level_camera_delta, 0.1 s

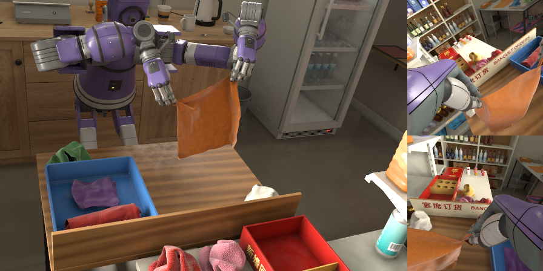R -7 612 1193, 45 89 6, 12 1 -99, 0, tips 14 43 124, 21 51 126, 4 48 126, -13 47 122. L 188 544 1287, -16 99 -3, -16 0 99, 0, tips 15 -43 125, 21 -53 126, 4 -47 125, -12 -47 121. Base. Camera 927, 8 52 85, 99 -16 0

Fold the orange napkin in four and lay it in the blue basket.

R505515504502495487500t503518492i498487494m500495497r500501500 L494488497501503491500t502481493i499513495m501504498r500500500
